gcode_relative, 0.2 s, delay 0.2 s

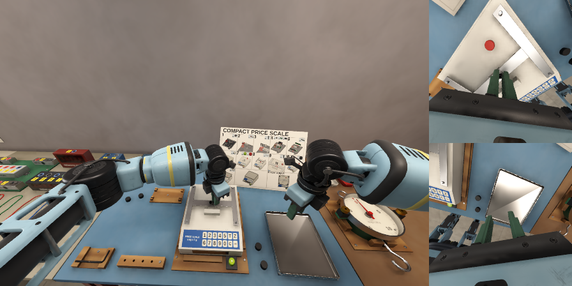R 379 -237 185, 1 0 -100, 51 -86 0, 33. L 470 9 103, -1 0 -100, -86 -51 1, 8. Base. Camera 116 3 602, 84 3 -55, 3 -100 0

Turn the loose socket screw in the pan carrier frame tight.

T1 G91 G1 X0.0 Y0.0 Z0.0 A0.0 B0.0 C0.0 S32.8
T2 G91 G1 X-2.3 Y-0.7 Z0.0 A0.0 B0.0 C-20.6 S5.1
